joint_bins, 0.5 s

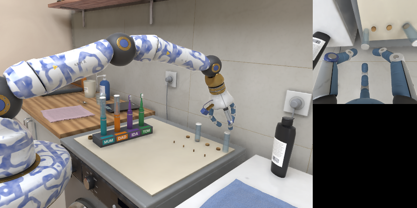R joints 4 65 -28 44 31 50 -79, 781 -185 133, 42 -11 -90, 56 81 16, 43, tips 0 -29 146, 25 15 147, -25 14 146. Torso joints 588. Base. Camera -27 -634 441, 66 70 -26, 73 -68 3

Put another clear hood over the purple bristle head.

131 133 129 123 128 126 128 76 128 128 128 128 128 128 128 128 128 128 128 128 128
